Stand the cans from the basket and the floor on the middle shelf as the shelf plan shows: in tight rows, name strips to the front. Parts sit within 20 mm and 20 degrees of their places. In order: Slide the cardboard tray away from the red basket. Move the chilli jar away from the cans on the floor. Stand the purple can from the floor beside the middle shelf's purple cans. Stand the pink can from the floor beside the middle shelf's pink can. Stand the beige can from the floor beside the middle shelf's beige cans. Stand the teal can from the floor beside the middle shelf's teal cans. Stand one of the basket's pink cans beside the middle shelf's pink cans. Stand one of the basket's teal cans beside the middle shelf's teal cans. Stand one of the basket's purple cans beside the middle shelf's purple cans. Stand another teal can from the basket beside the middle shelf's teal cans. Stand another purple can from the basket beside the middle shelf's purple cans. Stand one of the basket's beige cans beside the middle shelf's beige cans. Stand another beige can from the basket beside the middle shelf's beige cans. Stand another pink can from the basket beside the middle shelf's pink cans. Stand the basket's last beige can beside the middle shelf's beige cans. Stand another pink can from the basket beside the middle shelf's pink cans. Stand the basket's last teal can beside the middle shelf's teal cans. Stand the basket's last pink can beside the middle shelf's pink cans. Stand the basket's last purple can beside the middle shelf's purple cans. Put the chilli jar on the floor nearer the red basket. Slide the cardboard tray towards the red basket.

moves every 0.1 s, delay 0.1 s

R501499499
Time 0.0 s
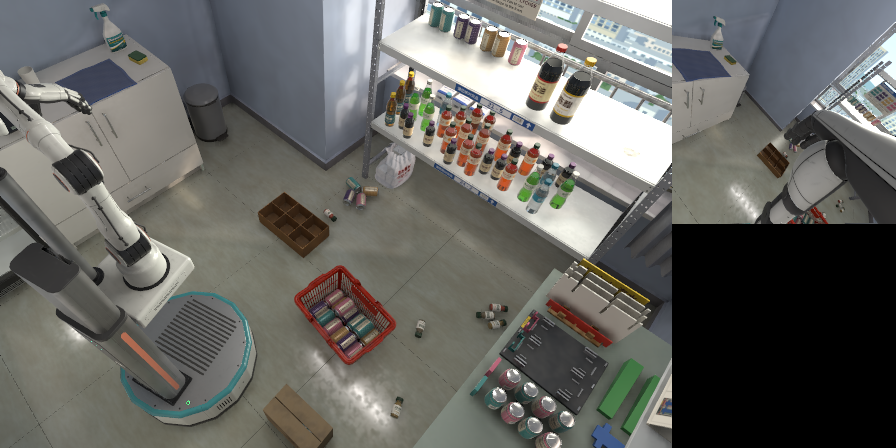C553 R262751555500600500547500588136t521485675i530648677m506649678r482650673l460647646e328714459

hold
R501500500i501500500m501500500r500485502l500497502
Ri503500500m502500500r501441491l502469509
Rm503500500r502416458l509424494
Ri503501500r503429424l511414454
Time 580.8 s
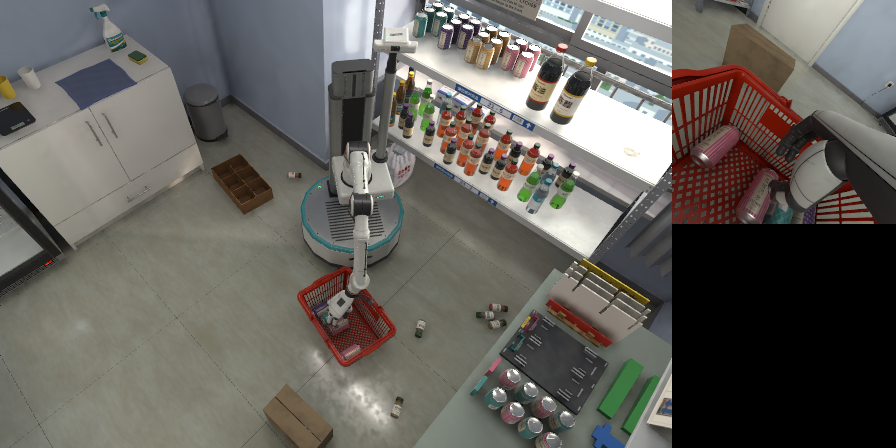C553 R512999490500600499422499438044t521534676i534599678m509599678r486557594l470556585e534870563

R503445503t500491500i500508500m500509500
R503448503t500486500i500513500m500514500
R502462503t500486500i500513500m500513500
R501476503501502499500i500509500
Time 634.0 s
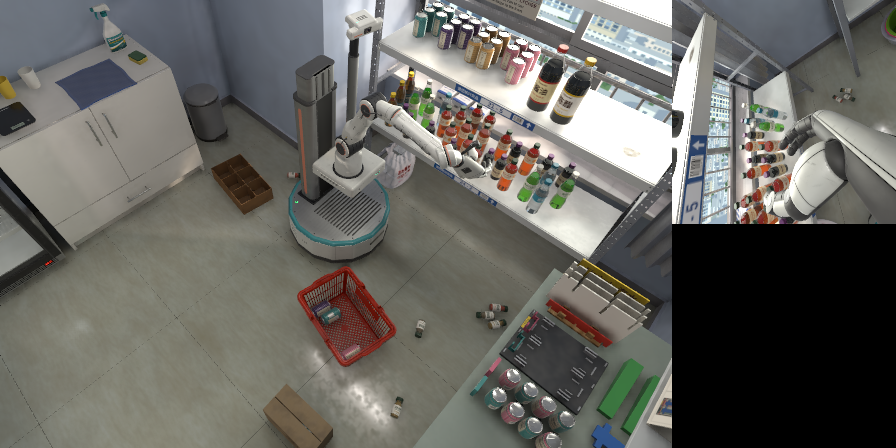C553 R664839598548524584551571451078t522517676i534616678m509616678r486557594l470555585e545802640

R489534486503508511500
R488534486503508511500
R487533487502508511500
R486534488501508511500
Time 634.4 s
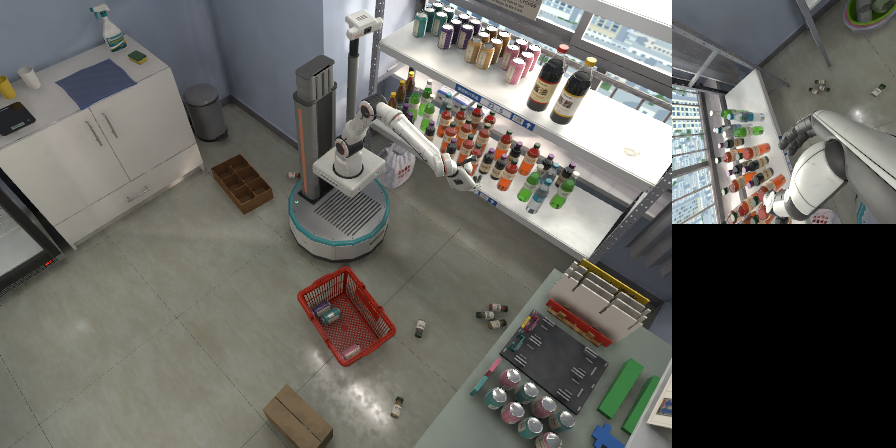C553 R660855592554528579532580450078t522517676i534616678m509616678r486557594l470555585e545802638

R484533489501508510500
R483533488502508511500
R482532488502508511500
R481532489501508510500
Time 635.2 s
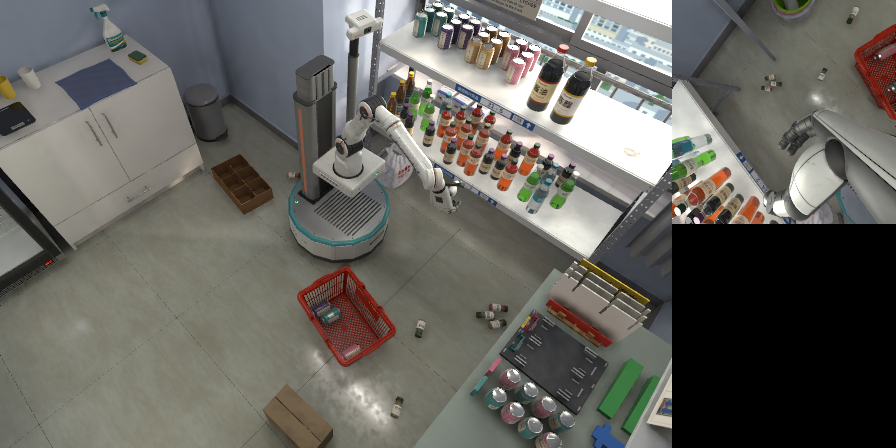C553 R645885581562541567493588453078t522517676i534616678m509616678r486557594l470555585e544803637

R482519495501505506500
R488512497501504504500
R494505499500502503500
hold
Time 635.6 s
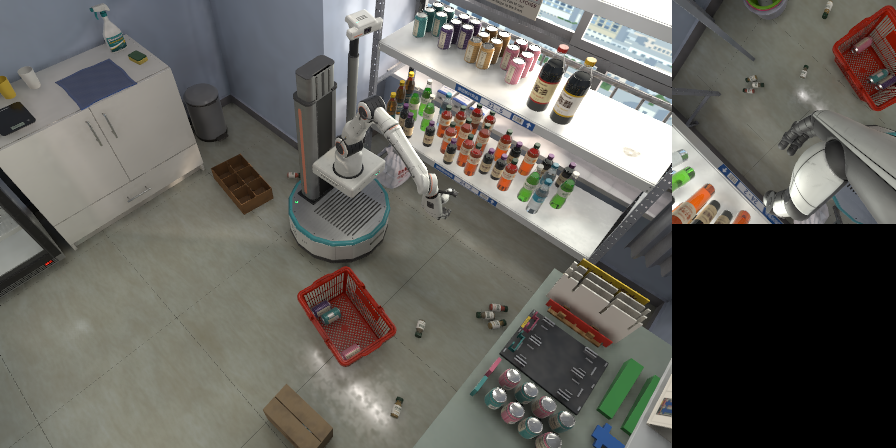C553 R638892579563545563483588455078t522517676i534616678m509616678r486557594l470555585e543802636

hold
hold
hold
hold
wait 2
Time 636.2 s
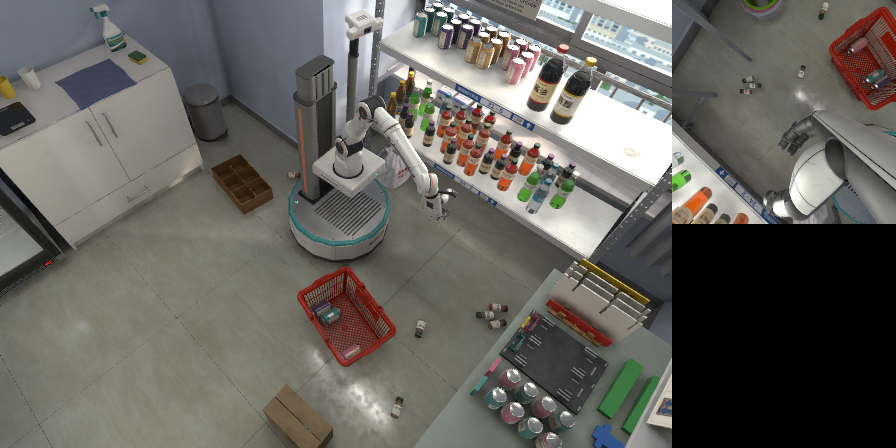C553 R638893579563546563482587455078t522517676i534616678m509616678r486557594l470555585e544802636

B502501497
B508506487
B517511474
B526517461
B534521448
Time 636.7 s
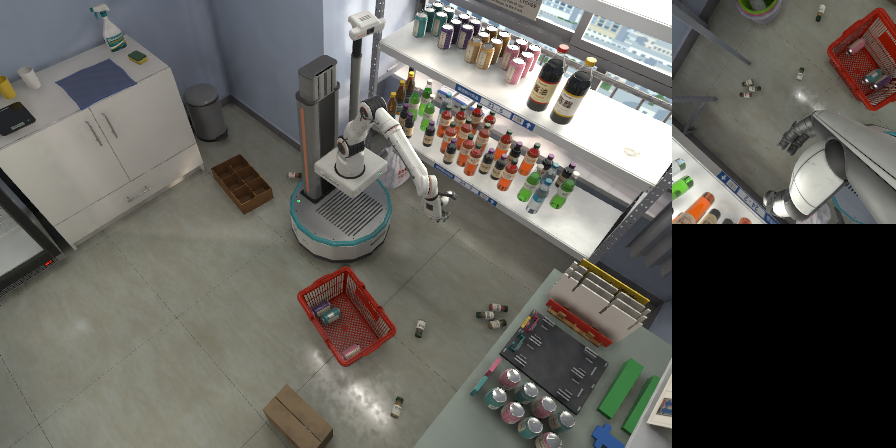C553 R638892571566546559480587456078t522517676i534616678m509616678r486557594l470555585e548802633

R501500500 B540525440
B545527433
B548528428
B548528427
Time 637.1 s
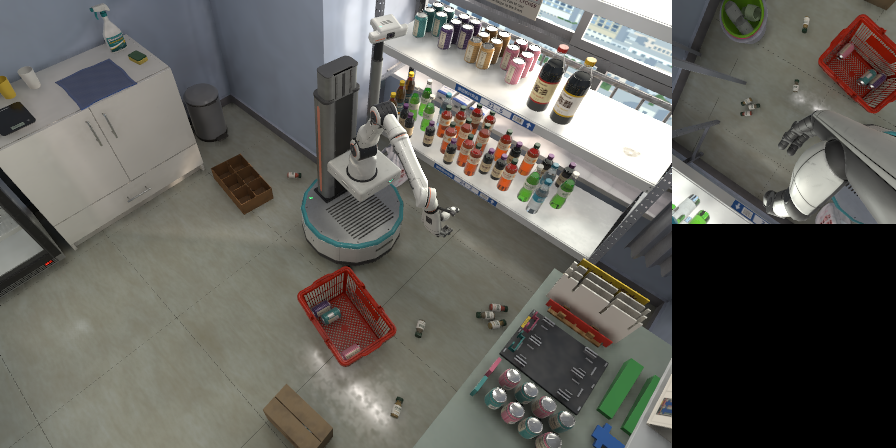C553 R637893544576546546471587461078t522517676i534616678m509616678r486557594l470555585e561802621

B547528428
B544527433
B539524440
B533520450
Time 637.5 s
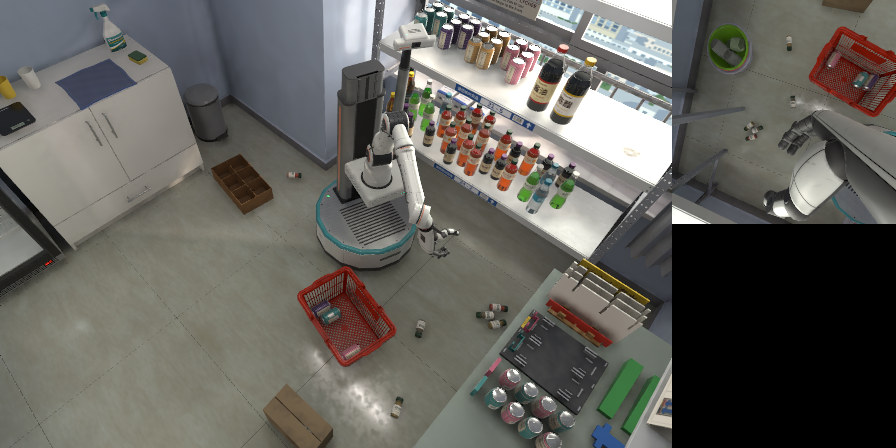C553 R629893515584546529464587468078t522517676i534616678m509616678r486557594l470555585e570803607

B525515461
B517511473
B508506487
B504504492
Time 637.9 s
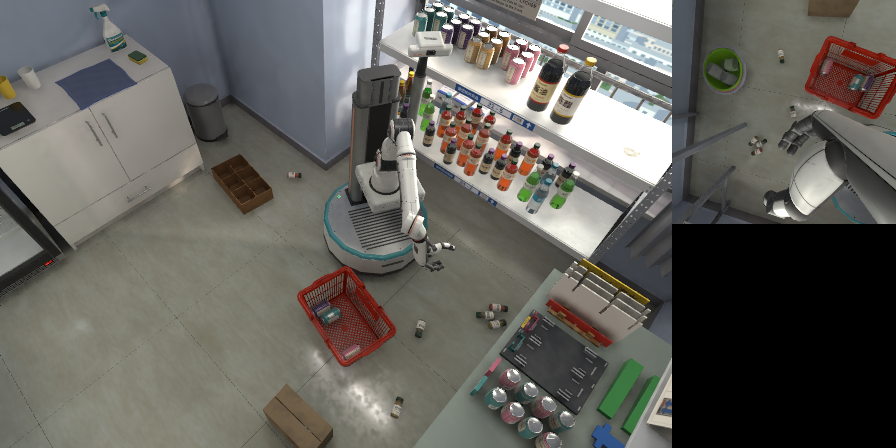C553 R622893501587545520461587472079t522517676i534616678m509616678r486557594l470555585e573802600

B509508484
B518516470
B526523457
B532529447
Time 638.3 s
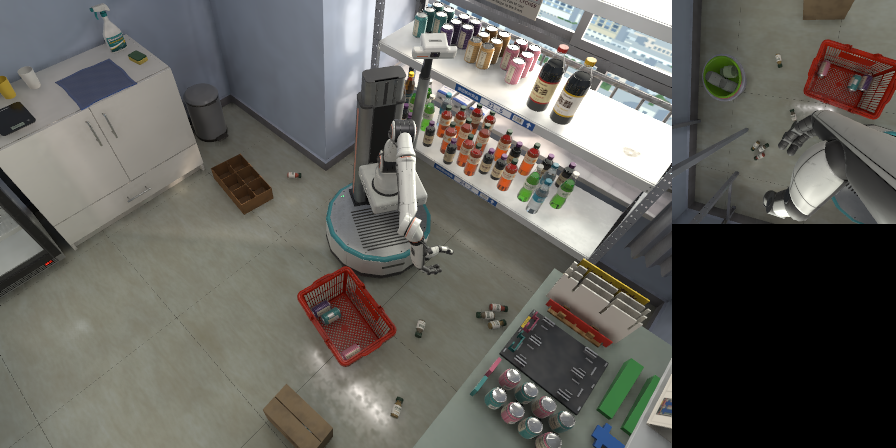C553 R618892494588546514459587474078t522517676i534616678m509616678r486557594l470555585e577802595

B538532438
B542535432
B544537427
B544537427
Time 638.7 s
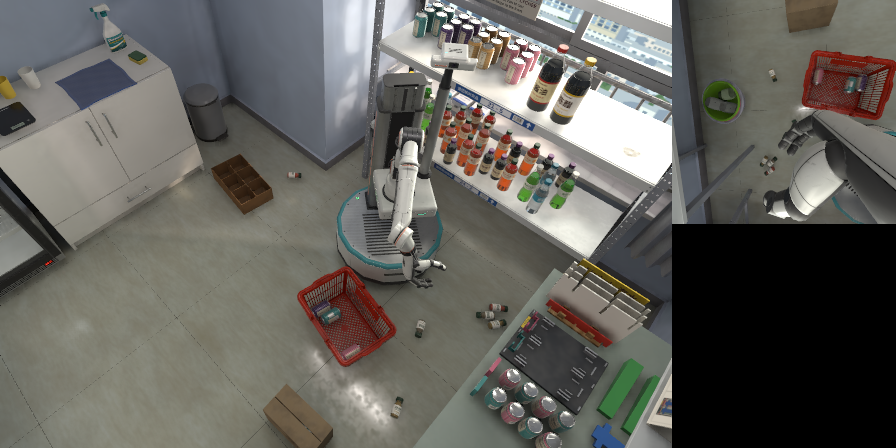C553 R604893474589546496455587483079t522517676i534616678m509616678r486557594l470555585e584802581

B543535429
B539533435
B534529443
B528524453
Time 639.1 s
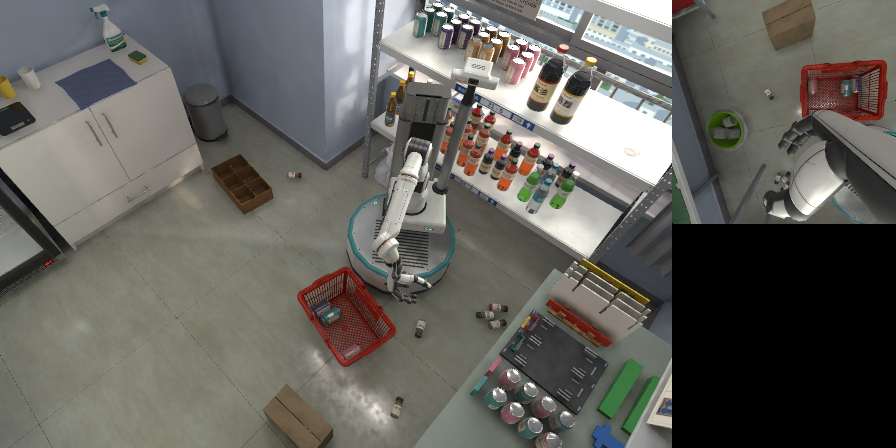C553 R586893456586546478452587493079t522517676i534616678m509616678r486557594l470555585e587803565

B521518465
B512511479
hold
hold
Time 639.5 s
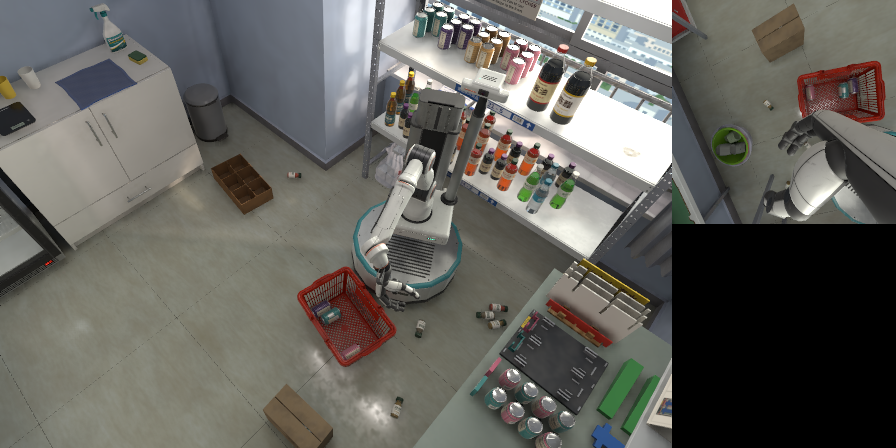C553 R576893450584545471452587497079t522517676i534616678m509616678r486557594l470555585e588802560

hold
hold
R495508501502502501500
R490517503505504502500
